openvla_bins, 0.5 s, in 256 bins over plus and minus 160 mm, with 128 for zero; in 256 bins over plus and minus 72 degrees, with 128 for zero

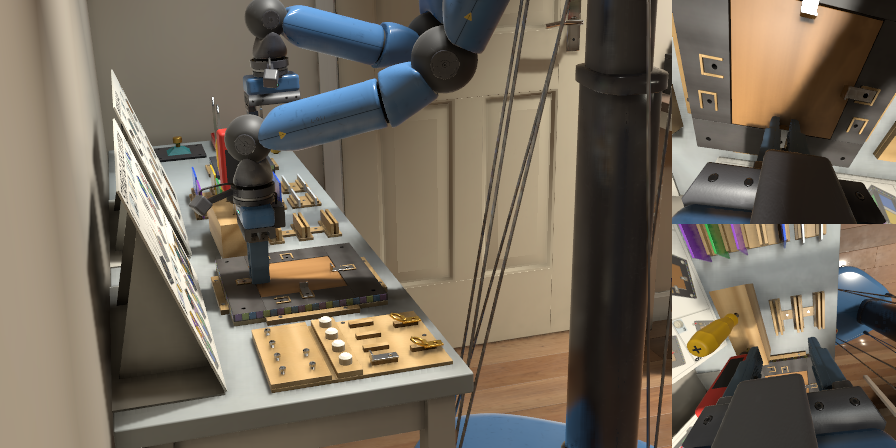R -111 -153 1685, 5 94 33, 96 -13 23, 64. L -124 80 1481, 4 94 33, 23 31 -92, 14. Base. Camera 585, -5 -94 -33

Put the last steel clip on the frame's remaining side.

128 128 128 128 128 128 173 128 116 122 128 125 127 71 128 128 128
